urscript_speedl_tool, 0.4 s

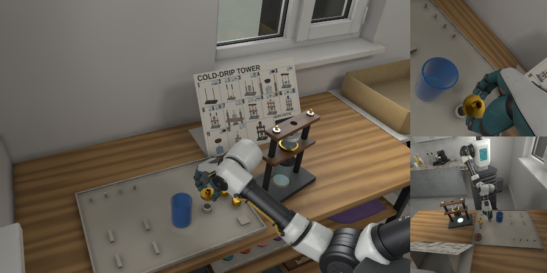R 35 739 729, 0 100 1, -62 -1 79, 37, tips 15 20 124, 23 73 125, 6 72 125, -10 42 57, -22 42 52. Base. Camera 825, 2 60 80, 100 -4 0

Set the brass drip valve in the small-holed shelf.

speedl(in_tool([-0.041, -0.010, -0.215, 0.01, -0.01, -0.05]), a=5)
rq_move(196)
set_thumb([0.000, 0.000, 0.000])
set_index([0.000, 0.000, 0.000])
set_middle([0.000, 0.000, 0.000])
set_ring([-0.002, 0.003, -0.002])
set_little([-0.001, 0.002, -0.003])
set_base([0.000, 0.000, 0.000])
